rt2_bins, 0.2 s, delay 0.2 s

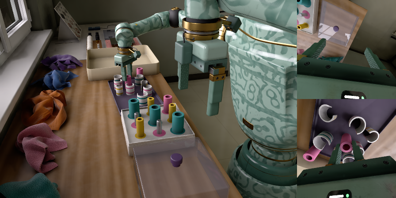R 493 -476 66, -1 -1 -100, 80 59 -1, 30. L 528 229 309, 0 0 -100, 0 100 0, 110. Base. Camera 774 638 552, -29 -83 -47, -94 34 -2

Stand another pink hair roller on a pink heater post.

0 129 142 161 128 128 128 196 128 128 128 128 128 128 0 128 128 128
